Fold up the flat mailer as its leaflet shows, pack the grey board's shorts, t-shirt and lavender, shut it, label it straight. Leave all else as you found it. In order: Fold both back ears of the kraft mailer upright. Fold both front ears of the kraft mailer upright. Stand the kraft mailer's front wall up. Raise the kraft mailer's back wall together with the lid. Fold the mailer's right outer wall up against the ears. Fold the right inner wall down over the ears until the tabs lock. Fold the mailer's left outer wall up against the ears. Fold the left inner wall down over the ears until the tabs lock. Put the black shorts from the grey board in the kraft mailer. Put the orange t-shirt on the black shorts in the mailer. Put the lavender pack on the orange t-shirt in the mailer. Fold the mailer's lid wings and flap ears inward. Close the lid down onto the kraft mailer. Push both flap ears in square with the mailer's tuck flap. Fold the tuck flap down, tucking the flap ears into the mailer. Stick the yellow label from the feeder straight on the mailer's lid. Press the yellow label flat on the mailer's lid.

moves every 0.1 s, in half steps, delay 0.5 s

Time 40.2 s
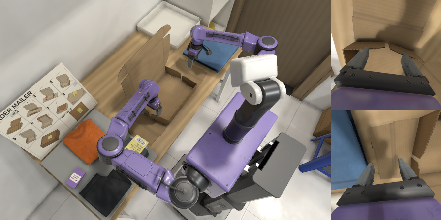C562 R539758472496600494446493416068e616693441 L480757389498600500418499557091e451685312

hold
hold
hold
hold
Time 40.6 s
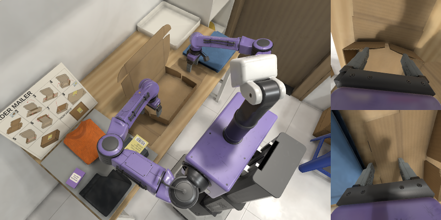C562 R539771473496600494442493419068e614697441 L480757389499600500418499557091e451685312

R490506498
R482508492498500498500
R476510487498498498500
R474510485
R478510490
R478508490
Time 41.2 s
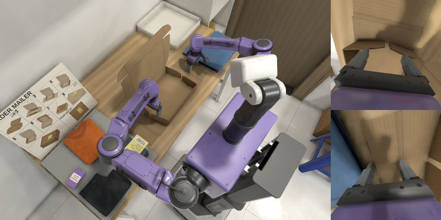C562 R539773473495600495442493419068e614697441 L480757389499600500418499557091e451685312

R480498490 L494528502
R478484490
R480472488
R482464488
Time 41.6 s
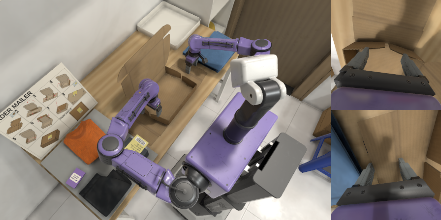C562 R538773472497600495442495419070e613698442 L480757389498600500418499557091e451685313

R484464486
R482466482
R480466480
R478468478
